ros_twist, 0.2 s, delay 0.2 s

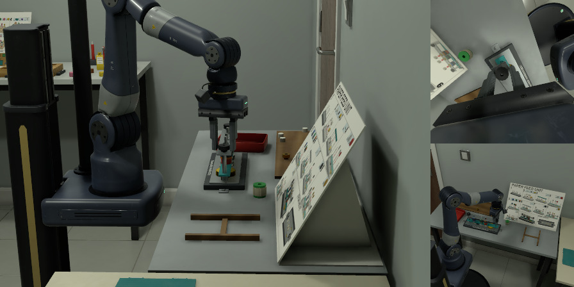R 370 -212 106, 0 0 -100, -97 24 0, 34. Base. Camera 464 -1880 570, -7 96 -27, 100 6 -2

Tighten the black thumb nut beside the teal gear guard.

twist: {linear: {x: -0.001, y: -0.002, z: -0.002}, angular: {x: -0.03, y: -0.02, z: 1.87}}
gripper: {position: 0.034}
cmd_vel: {linear: {x: 0.000, y: 0.000}, angular: {z: 0.00}}
